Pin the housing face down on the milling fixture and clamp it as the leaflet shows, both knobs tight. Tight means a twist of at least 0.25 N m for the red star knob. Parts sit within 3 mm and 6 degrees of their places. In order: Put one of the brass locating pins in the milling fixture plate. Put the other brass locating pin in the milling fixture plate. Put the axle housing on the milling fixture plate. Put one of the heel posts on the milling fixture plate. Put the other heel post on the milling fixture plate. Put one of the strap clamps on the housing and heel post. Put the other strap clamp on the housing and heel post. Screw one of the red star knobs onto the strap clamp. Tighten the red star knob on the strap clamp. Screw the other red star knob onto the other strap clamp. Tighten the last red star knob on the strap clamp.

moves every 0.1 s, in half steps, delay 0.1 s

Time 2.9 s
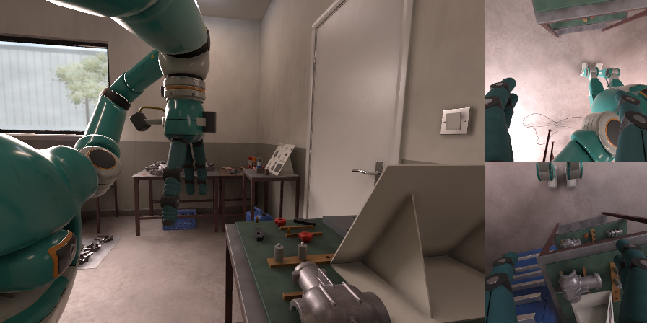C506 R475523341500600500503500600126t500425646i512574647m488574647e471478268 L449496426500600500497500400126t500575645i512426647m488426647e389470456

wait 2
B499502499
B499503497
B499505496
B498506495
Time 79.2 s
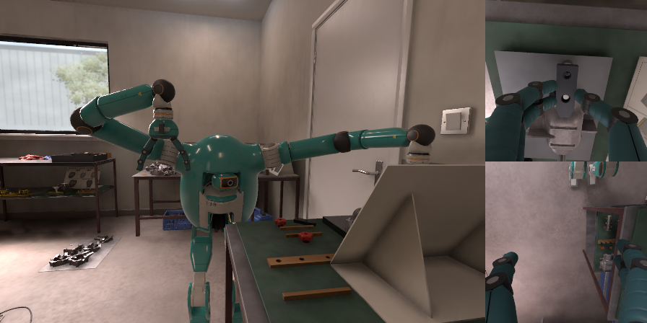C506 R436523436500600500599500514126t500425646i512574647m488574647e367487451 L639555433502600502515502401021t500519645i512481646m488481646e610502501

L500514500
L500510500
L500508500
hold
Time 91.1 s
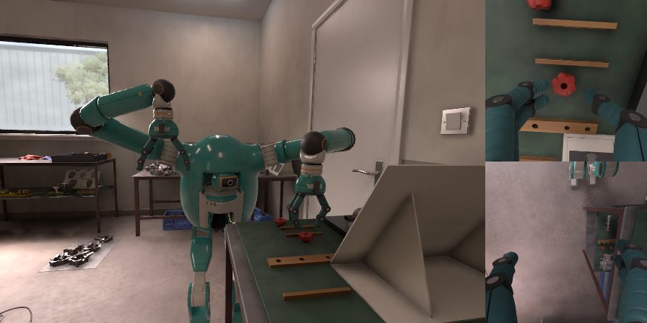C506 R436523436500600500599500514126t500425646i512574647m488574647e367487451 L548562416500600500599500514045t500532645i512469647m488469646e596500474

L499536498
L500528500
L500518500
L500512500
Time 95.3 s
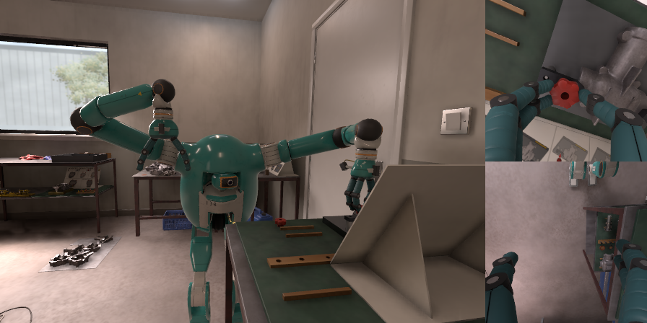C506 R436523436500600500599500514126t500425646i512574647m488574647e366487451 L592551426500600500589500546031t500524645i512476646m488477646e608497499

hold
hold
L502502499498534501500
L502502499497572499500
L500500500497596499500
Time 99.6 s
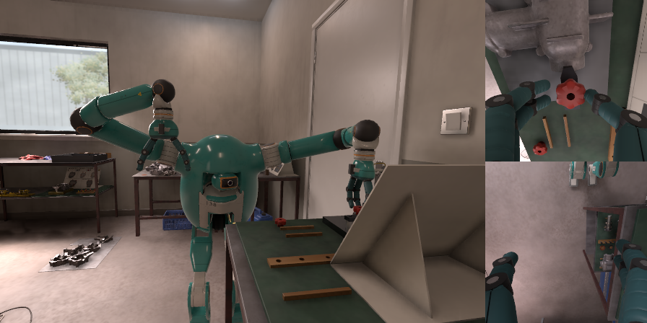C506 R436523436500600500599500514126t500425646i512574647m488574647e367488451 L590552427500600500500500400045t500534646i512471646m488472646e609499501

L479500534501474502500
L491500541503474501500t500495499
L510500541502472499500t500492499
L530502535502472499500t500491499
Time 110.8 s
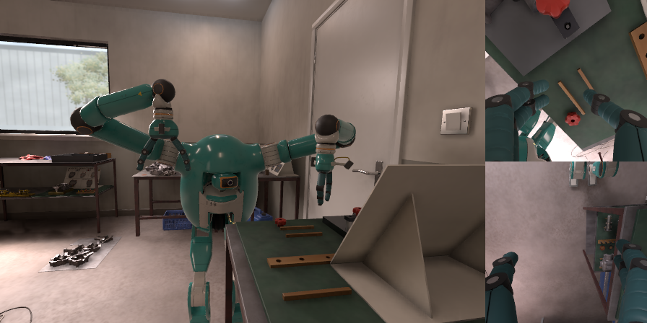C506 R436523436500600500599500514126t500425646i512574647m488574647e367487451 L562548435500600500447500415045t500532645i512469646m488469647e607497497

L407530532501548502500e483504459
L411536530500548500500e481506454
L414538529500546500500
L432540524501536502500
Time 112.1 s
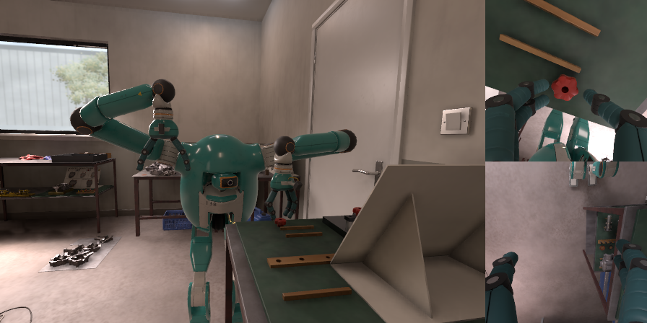C506 R436523436500600500599500514126t500425646i512574647m488574647e367487451 L533566444500600500412500453045t500532645i512469647m488469647e600501479

L500520500
L500512500
hold
L500502500
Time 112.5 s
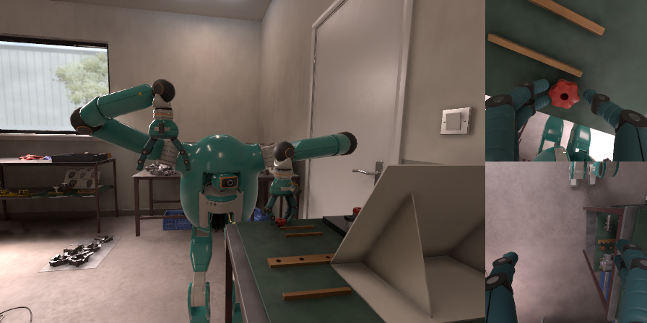C506 R436523436500600500599500514126t500425646i512574647m488574647e367487451 L533570444500600500412500453045t500532645i512469647m488469647e600504478

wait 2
Lt500496500i500505500m500504500
Lt500495500i500506500m500505500
Lt500495500m500505500
Lt500495500i500506500m500505500
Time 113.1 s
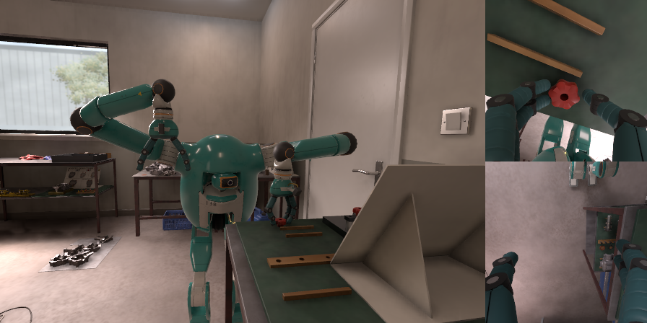C506 R436523436500600500599500514126t500425646i512574647m488574647e367487451 L533570444500600500412500453040t500529645i512472647m488472647e600504478

Lt500495500i500506500m500505500
Lt500498500i500506500m500501500
Lt500497499i500503499m500502499
Lt500492497i500506497m500506498
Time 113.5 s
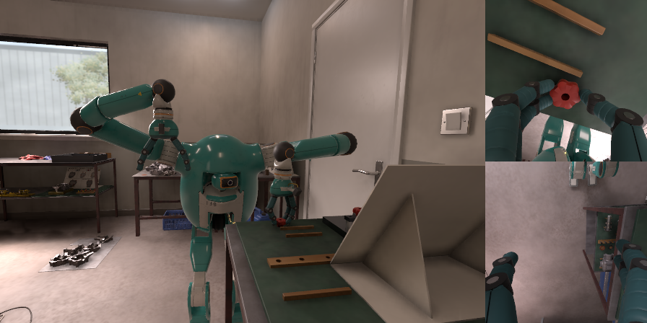C506 R436523436500600500599500514126t500425646i512574647m488574647e367487451 L533570444500600500412500453033t500526646i512476648m488475647e600504478

Lt500488496i500508497m500509498
Lt500491497i500507497m500507498
L502496499500498500500t500491497i500508498
L506476500500496500500m500507498
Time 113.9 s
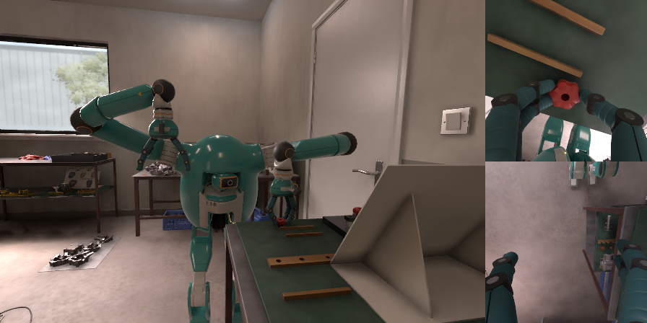C506 R436523436500600500599500514126t500425646i512574647m488574647e367487451 L533570444500600500412500453031t500525645i512477647m488476646e600504478

L516454498500492500500t500490497
L541440494500478500500
L568440492500462500500m500508498
L586446488500452500500e529476570
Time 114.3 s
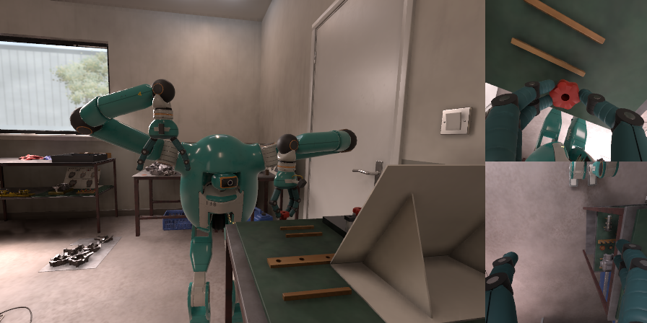C506 R436523436500600500599500514126t500425646i512574647m488574647e366487451 L537561443500600500416500446031t500525645i512477647m488476646e602500483

L594456487502448499500t500489497i500509498e523478566
L596464487502446499500
L598470486500446500500
L601476487499446498500m500509498
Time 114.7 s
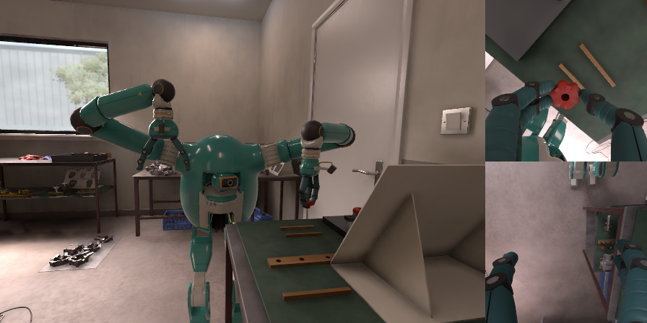C506 R436523436500600500599500514126t500425646i512574647m488574647e366487451 L557551441500600500443500418031t500525645i512477647m488476646e607496498

L602478486499444498500t500488497
L602482486502444499500
L601486487502444499500t500487496i500510497m500510497
L604488485499444498500i500511497
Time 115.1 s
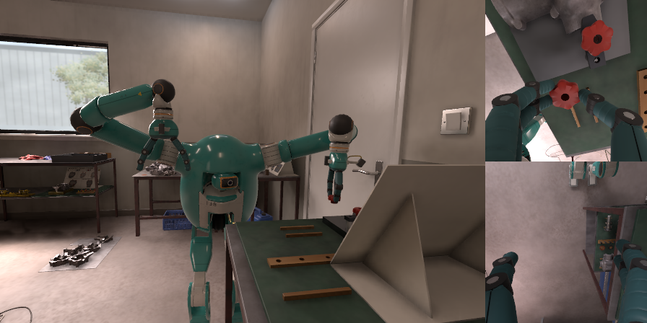C506 R436523436500600500599500514126t500425646i512574647m488574647e366487451 L580546438499600500481500402031t500525645i512477647m488476646e610496507

L604490485499444498500
L602492486501444497500
L602494486501442497500
L604498485499442498500
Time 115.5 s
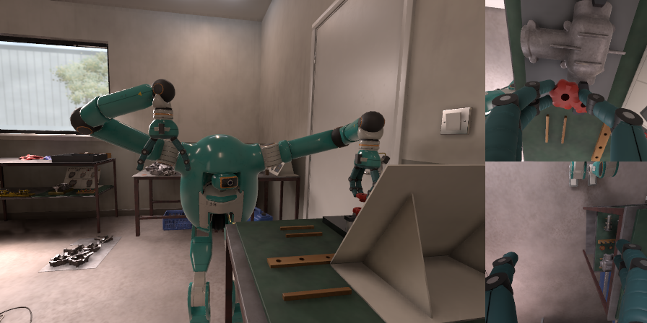C506 R436523436500600500599500514126t500425646i512574647m488574647e366487451 L602544435499600500524500403031t500524645i512477647m488476646e610497510

L604502485500444500500
L604506485500444500500e495504472
L598512486499446498500e493504468
L577518488498458496500e494504470
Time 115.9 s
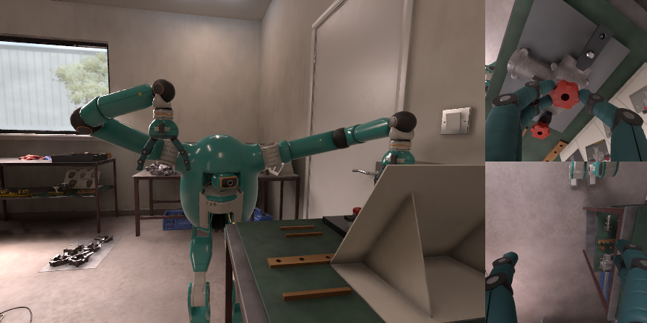C506 R436523436500600500599500514126t500425646i512574647m488574647e366487451 L625544432499600500563501423031t500524645i512477647m488476646e610498505

L553524491501472497500
L526516496499486498500
hold
L500500500499500498500
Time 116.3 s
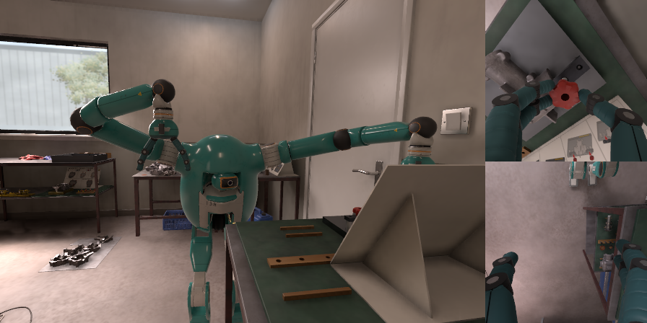C506 R436523436500600500599500514126t500425646i512574647m488574647e367488451 L638548431499600500580501440031t500524645i512477647m488476646e609500500

hold
hold
hold
hold
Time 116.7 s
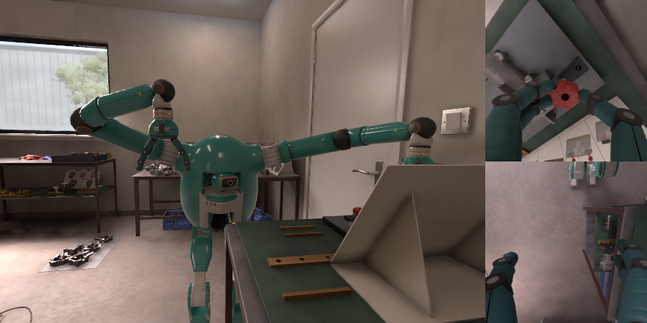C506 R436523436500600500599500514126t500425646i512574647m488574647e367488451 L638548431500600500580500440031t500524645i512477647m488476646e609500500

L499498498
hold
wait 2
L499508507
L499514513
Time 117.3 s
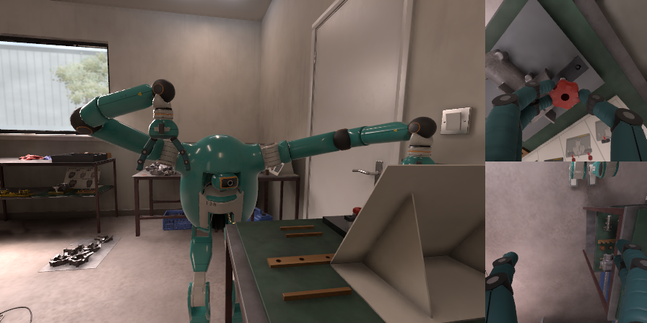C506 R436523436500600500599500514126t500425646i512574647m488574647e367488451 L638548431500600500580500440031t500524645i512477647m488476646e609500500

L502514510
L502510504
L500508500
L500506500
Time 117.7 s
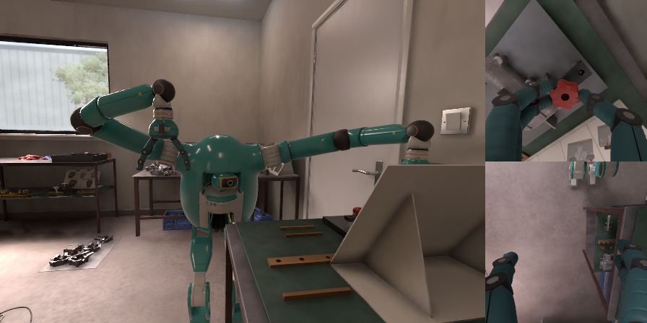C506 R436523436500600500599500514126t500425646i512574647m488574647e367488451 L638551432500600500580500439031t500524645i512477647m488476646e610500502

hold
hold
L500502500
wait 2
L500502500500534500500
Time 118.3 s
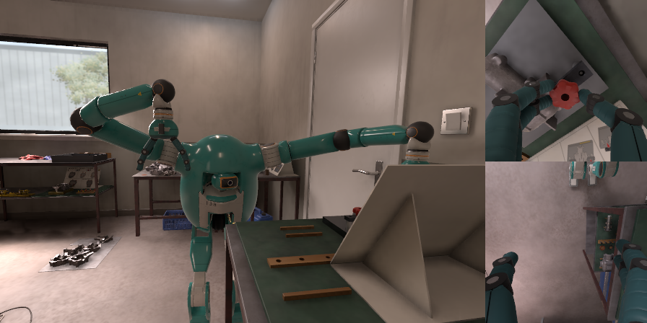C506 R436523436500600500599500514126t500425646i512574647m488574647e367487451 L638552432500600500580500440031t500524645i512477647m488476646e610500502

L500502500500570500500
L500502500500594500500
L499502498499608498500
L499502498497614499500
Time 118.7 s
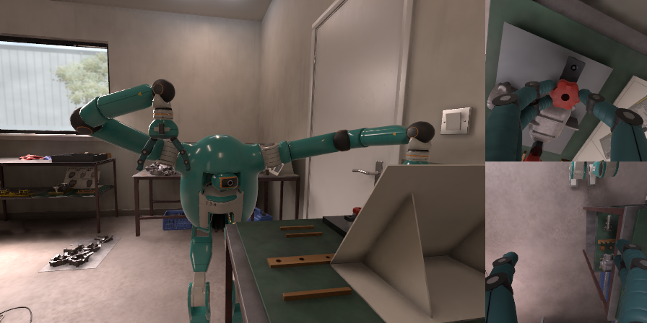C506 R436523436500600500599500514126t500425646i512574647m488574647e367488451 L638552432500600500537500407031t500525645i512477647m488476646e610501502

L500502500497616499500
L500502500499614498500
L500502500499616498500
L500502500497614499500e500494500
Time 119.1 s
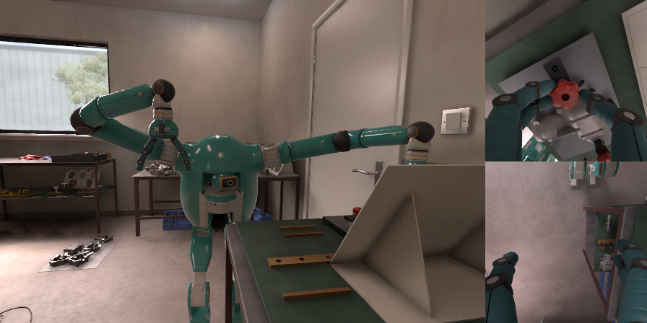C506 R436523436500600500599500514126t500425646i512574647m488574647e367488451 L637552432500600500453500412031t500525645i512477647m488476646e610501502

L500502500497614499500
L500500500497614499500
L500500500499612498500
L500502500499602498500
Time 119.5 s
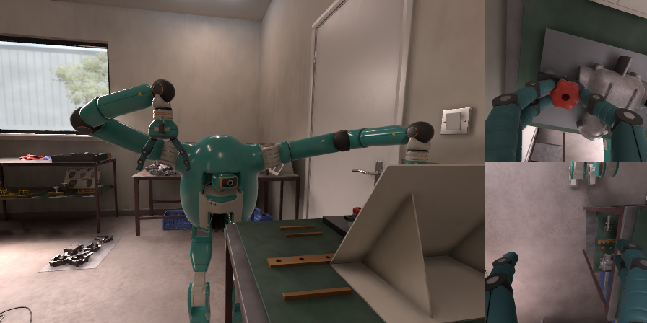C506 R436523436500600500599500514126t500425646i512574647m488574647e367487451 L637552432500600500402500478031t500525645i512477647m488476646e610501502

L500502500497584499500
L502500499498550501500
hold
L502502499500502500500
